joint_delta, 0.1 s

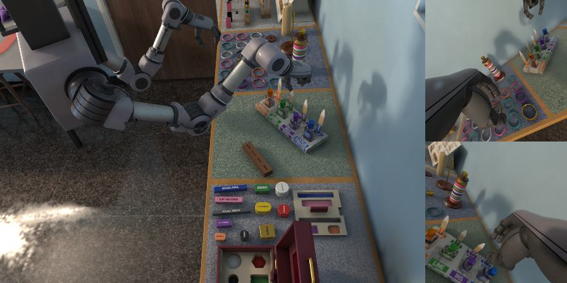R joints 45 -2 84 2 -86 -5, 688 -245 248, 11 0 -99, 99 11 10, 28, tips 15 25 124, 22 68 125, 5 68 125, -11 40 66, -27 37 59. L joints 27 -4 115 14 -100 -17, 561 199 223, 13 -6 -99, -90 42 -14, 38, tips 15 -20 125, 23 -73 125, 5 -73 125, -13 -73 122, -34 -74 110. Torso joints 461. Base. Camera 84 -985 1083, 21 61 -77, 89 -45 -11

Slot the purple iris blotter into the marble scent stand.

R454496620498420501501t500500500i500500500m500500500r500500499l500500500 L500500500499500500501t500500500i500500500m500500500r500500500l500500500 B500500500
